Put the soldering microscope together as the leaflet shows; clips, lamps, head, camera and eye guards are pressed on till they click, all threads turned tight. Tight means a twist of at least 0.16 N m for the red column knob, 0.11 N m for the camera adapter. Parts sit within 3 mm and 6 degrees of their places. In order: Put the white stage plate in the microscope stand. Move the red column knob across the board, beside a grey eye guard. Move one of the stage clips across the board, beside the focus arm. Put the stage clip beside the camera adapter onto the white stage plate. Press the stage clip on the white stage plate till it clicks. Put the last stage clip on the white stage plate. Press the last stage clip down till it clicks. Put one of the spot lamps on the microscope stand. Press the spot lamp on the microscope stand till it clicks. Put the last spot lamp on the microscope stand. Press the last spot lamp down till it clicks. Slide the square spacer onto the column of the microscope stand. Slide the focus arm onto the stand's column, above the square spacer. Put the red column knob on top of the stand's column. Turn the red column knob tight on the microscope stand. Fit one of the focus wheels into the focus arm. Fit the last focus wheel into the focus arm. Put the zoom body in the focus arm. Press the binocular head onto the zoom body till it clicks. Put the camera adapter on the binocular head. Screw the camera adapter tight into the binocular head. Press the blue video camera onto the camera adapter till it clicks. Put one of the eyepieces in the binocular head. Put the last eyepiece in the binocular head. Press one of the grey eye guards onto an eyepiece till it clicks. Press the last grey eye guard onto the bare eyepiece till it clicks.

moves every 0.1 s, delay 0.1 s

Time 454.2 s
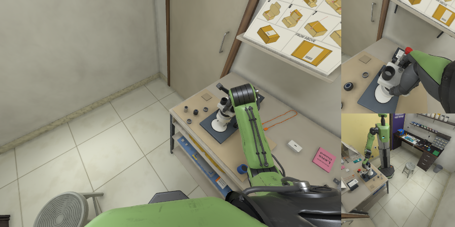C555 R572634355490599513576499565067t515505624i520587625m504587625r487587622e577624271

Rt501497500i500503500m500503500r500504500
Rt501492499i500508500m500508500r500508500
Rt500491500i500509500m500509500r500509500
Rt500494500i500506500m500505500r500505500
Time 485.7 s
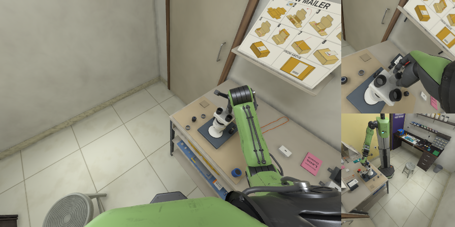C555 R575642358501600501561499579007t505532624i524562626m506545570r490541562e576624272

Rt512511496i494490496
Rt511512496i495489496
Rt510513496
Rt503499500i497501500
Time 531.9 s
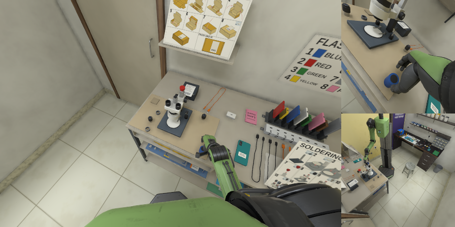C555 R547690323500600500508500600054t515515625i523584626m506583625r490540565e560634227

Rt500501500m500499500
Rt500498500i500499500m500499500
hold
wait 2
R500508500499499500500
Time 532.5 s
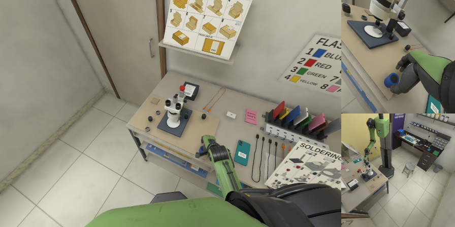C555 R547690323500600500508500600052t515513625i523581625m506580625r490540566e560634227

R500515501
R499515501500499500500
R499512500
R500509499
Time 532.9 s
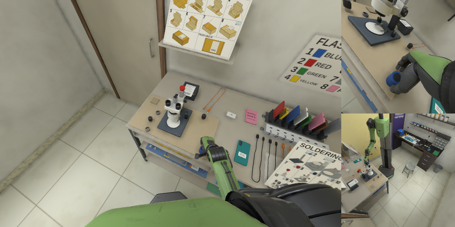C555 R547695324500600500507500600052t515513625i523581625m506580625r490540566e558635228

R501506500
R500504500
R500501500
hold
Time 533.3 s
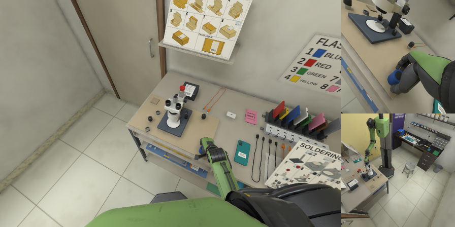C555 R547697324500600500507500600052t515513625i523581625m506580625r490540566e558635228

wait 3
Rt500505500i500495500m500495500
hold
Ri500495500
Rt500504500i500495500m501496500
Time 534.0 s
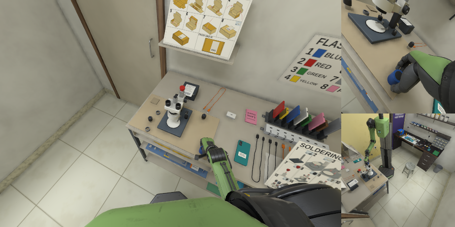C555 R547697324500600500507500600044t515517625i523577625m506576625r490540566e558635228

Rt500504500i500495500m501496500
Rt500504500i500496500m500496500
Rt500504500i500496500m500496500
Rt500500499i500495500m500496500
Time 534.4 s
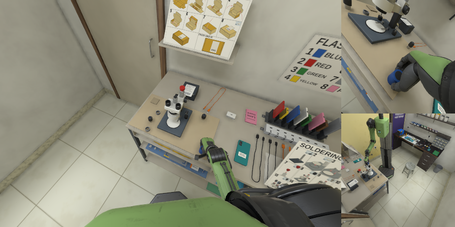C555 R547697324500600500507500600036t515520625i524571625m506571625r490540566e558635228

Rt500502499i500499500m500500501
Rt501515497i499495499m500495498r500500499
Rt503529492i499489497m499490496r500500497
Rt504536487i498484495m499484493
Rt503534488i498483495r500500497
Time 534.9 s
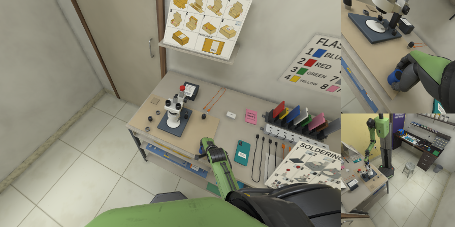C555 R547697324500600500507500600033t515523624i524571625m506571625r490540564e558635228

Rt503534488i498481494m500483493r500500497
Rm500483494
Rr500500497
Ri497482495r500501497
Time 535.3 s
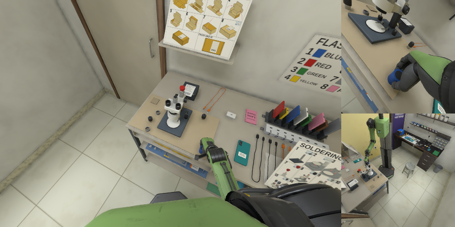C555 R547697324500600500507500600032t515523624i524570625m506570625r490540561e558635228

hold
hold
R499496501r500501498
R499491502
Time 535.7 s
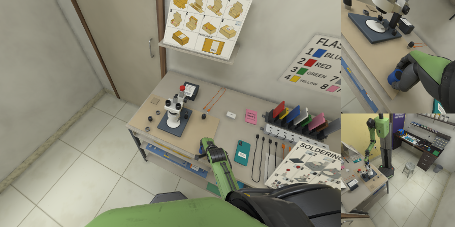C555 R547697324500600500507500600032t515523624i523570625m506570625r490541558e558635228

R498484503
R497479503
R496473505
R494468506
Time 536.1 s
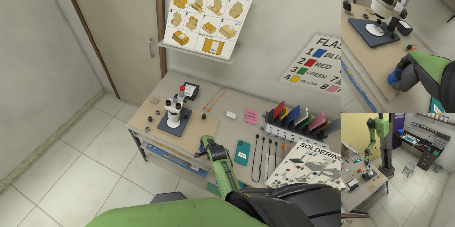C555 R546691325500600500507500600032t515523624i523570625m506570625r490542556e558635228

R493464507
R492462507
R492465505500499500500
R493469502
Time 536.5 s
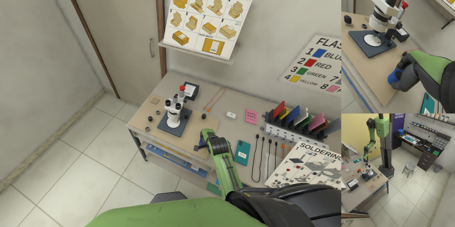C555 R544676327500600500507500600032t515523624i523570625m506570625r490542556e558635231

R495475501
R496481500501500500500
R498490500
R499497500
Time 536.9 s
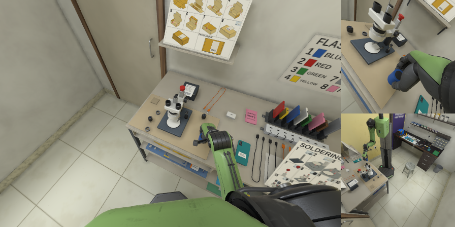C555 R541664328500600501506499600032t515523624i523570625m506570625r490542556e556636234

hold
hold
B500500505
B500500519
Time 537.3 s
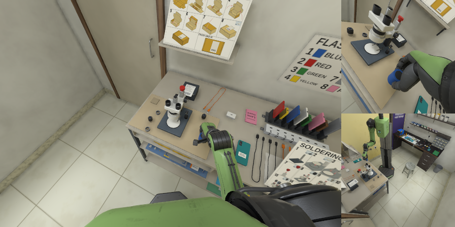C555 R541664328500600501506499600032t515523624i523570625m506570625r490542556e556636234

B500500537
B500500550
R498500501 B500500554
B500500548
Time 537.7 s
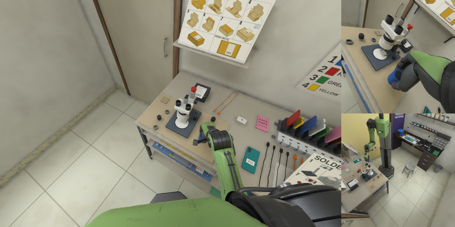C555 R541664328500600501506499600032t515523624i523570625m506570625r490542556e556636234

B500500533
R501499499
hold
R501500499500500500500
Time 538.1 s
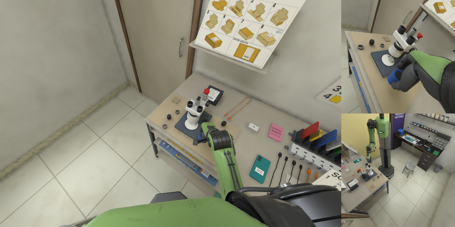C555 R541664328500600501506499600032t515523624i523570625m506570625r490542556e556636234

hold
hold
hold
R500494506
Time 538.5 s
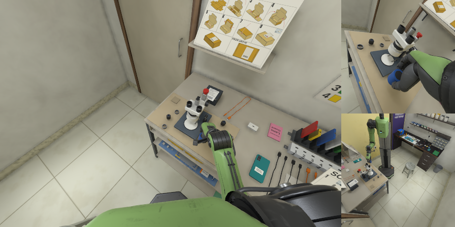C555 R541664328500600501506499600032t515523624i523570625m506570625r490542556e557636234

R499487512
R499481518500500499500
R498476522
R498469526500501499500
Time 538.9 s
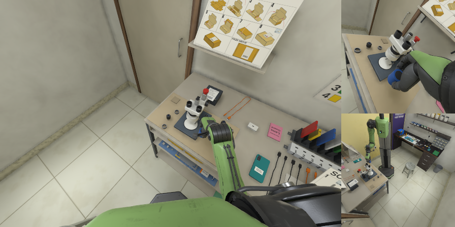C555 R541657335501600501506499600032t515523624i523570625m506570625r490542556e555636244

R498463527
R498460527
R498460527501501500500
R497463531
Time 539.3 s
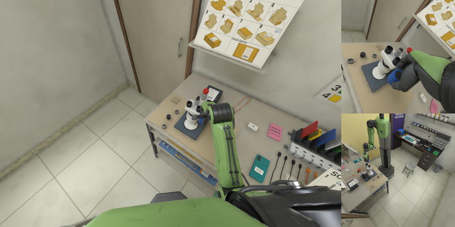C555 R540642346502600502508498600032t515523624i523570625m506570625r490542556e553635259

R496468535
R495476537500499500500
R495485537500499501500
R495493533
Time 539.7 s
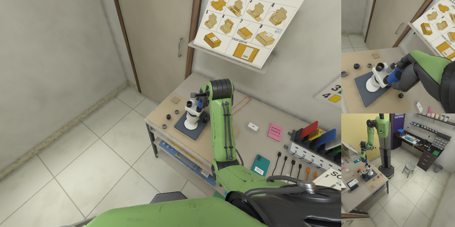C555 R538630363501600501507498600032t515523624i523570625m506570625r490542556e548627282

R496499527501499501500
R497504517
R498507509
R499505504
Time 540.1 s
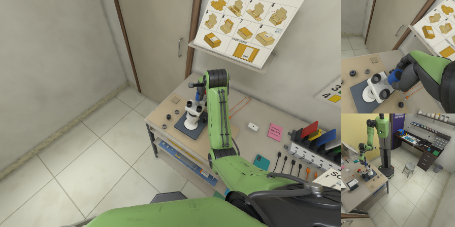C555 R536631371500600502506498600032t515523624i523570625m506570625r490542556e546625287

hold
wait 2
R499500500
R498500501500499500500
R498500501
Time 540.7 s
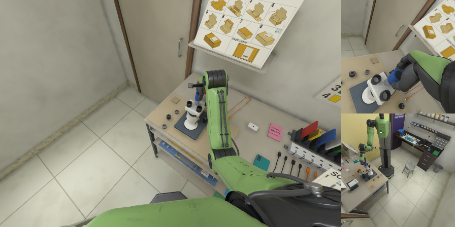C555 R536632372500600502506498600032t515523624i523570625m506570625r490542556e546625287

hold
R499500500
R500501500
R500503500
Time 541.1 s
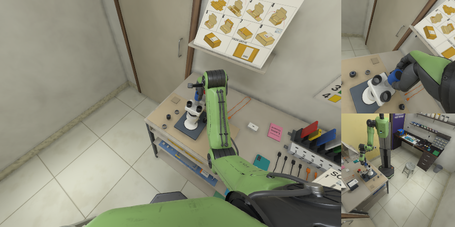C555 R536632372500600502505498600032t515523624i523570625m506570625r490542556e546625287

R500503500
R500503500
R500504500
hold
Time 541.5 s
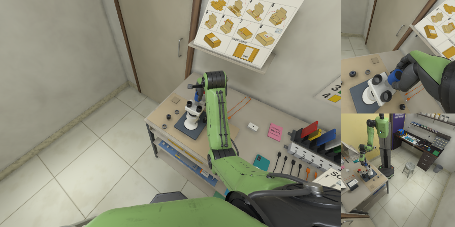C555 R536633372500600502505498600032t515523624i523570625m506570625r490542556e546625286

R500501499
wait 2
R500501500
R500503500
R500505500
R500507500
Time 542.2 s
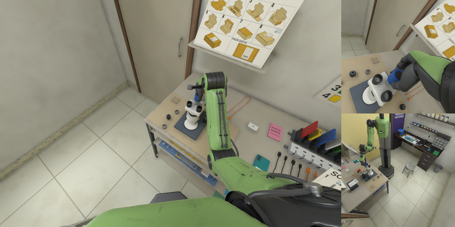C555 R536634372500600503505497600032t515523624i523570625m506570625r490542556e546625286

R500509500
R500511500
R500513500
R501515500
